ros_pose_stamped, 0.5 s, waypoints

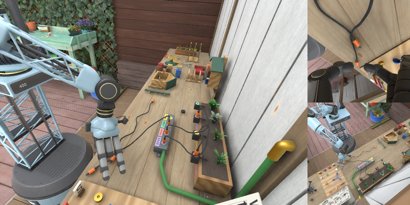R 732 -207 66, -1 -32 -95, 81 -56 17, 25, tips 0 -25 158, 30 122 159, 0 23 160, -30 124 157. Camera 1020 -504 586, -23 79 -56, 95 31 5
pose: {position: {x: 0.7316, y: -0.2072, z: 0.0663}, orientation: {x: 0.879, y: 0.449, z: -0.080, w: 0.140}}
gripper: {position: 0.0253}
thumb: {thumb_x: 0.0000, thumb_y: -0.0254, thumb_z: 0.1579}
index: {index_x: 0.0303, index_y: 0.1223, index_z: 0.1592}
middle: {middle_x: 0.0000, middle_y: 0.0232, middle_z: 0.1603}
ring: {ring_x: -0.0303, ring_y: 0.1244, ring_z: 0.1573}

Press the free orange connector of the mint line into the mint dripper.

pose: {position: {x: 0.7123, y: -0.2534, z: 0.0464}, orientation: {x: 0.783, y: 0.584, z: -0.148, w: 0.159}}
gripper: {position: 0.0252}
thumb: {thumb_x: 0.0000, thumb_y: -0.0256, thumb_z: 0.1577}
index: {index_x: 0.0303, index_y: 0.1252, index_z: 0.1564}
middle: {middle_x: 0.0000, middle_y: 0.0237, middle_z: 0.1602}
ring: {ring_x: -0.0303, ring_y: 0.1248, ring_z: 0.1572}
